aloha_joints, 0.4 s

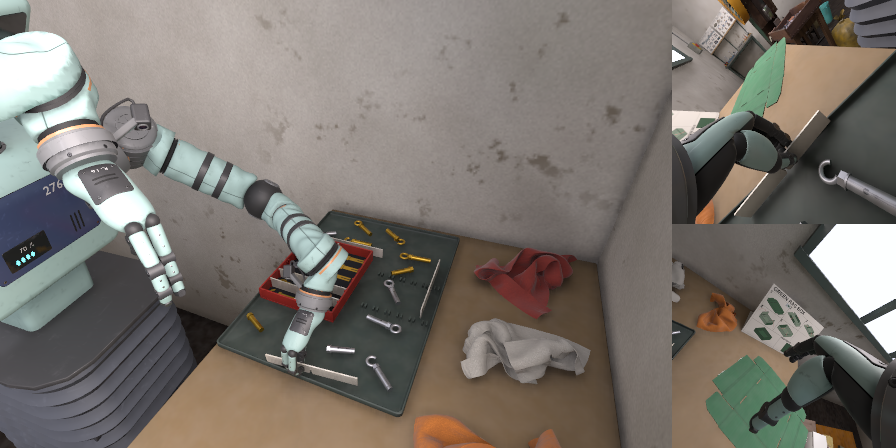R joints 140 57 -97 115 -119 109 -107, 437 -99 1183, 0 0 -100, 89 -45 0, 81, tips 13 -10 103, 18 89 104, 3 90 105. L joints 51 33 -41 84 107 -87 -28, 492 69 830, 0 0 -100, 8 100 0, 0, tips 13 -35 104, 20 -50 105, 5 -46 105. Torso joints 243. Camera 734 -326 1439, -30 77 -56, 94 34 -4
[0.897, 0.577, -0.723, 1.458, 1.868, -1.515, -0.483, 0.01, 0.013, -0.035, 0.104, 0.020, -0.050, 0.105, 0.005, -0.046, 0.105, 2.439, 0.998, -1.684, 2.010, -2.068, 1.896, -1.867, 1.00, 0.013, -0.010, 0.103, 0.018, 0.089, 0.104, 0.003, 0.090, 0.105, 0.243]

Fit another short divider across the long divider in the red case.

[0.876, 0.750, -0.688, 1.635, 1.975, -1.580, -0.415, 0.00, 0.013, -0.039, 0.103, 0.019, -0.048, 0.105, 0.005, -0.044, 0.104, 2.439, 0.997, -1.684, 2.010, -2.068, 1.897, -1.866, 1.00, 0.013, -0.010, 0.103, 0.018, 0.089, 0.104, 0.003, 0.090, 0.105, 0.243]
